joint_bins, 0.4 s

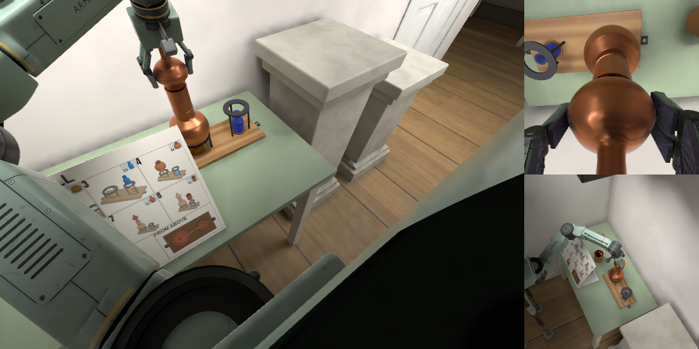R joints -30 112 76 88 -98 -95 -56, 782 -168 292, 29 -3 -96, 10 99 0, 81. Torso joints 607. Base. Camera 216 -43 587, 48 -35 -81, -58 -81 0

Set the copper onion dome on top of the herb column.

127 124 130 133 131 131 125 153 128 128 128 128
